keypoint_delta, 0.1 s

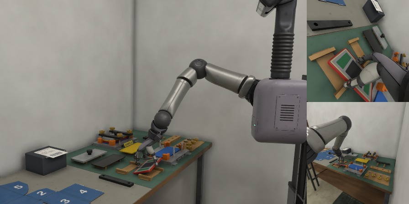R -17 431 1112, 20 98 -7, -92 21 32, 66, tips 13 0 106, 19 77 107, 5 81 105, -8 33 51. Base. Camera 1307, 0 15 99, 100 -2 0

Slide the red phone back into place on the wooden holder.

R499505501516494495490503504t500489498i501512497m500508500r500500504 B500500500
